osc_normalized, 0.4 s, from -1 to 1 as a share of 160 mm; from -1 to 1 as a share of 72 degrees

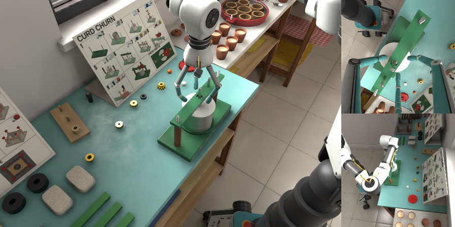R 370 -266 953, -3 -3 -100, 89 -45 -1, 67, tips 0 -45 199, 33 19 199, -32 19 199. Base. Camera 370 333 1556, 9 -64 -76, -99 -14 0

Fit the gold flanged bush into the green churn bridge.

[0.004, 0.006, 0.304, 0.000, 0.000, 0.000, 0.27, 0.000, 0.033, 0.000, 0.000, 0.000, 0.000, -0.006, -0.002, 0.001, 0.000, 0.000, 0.000]
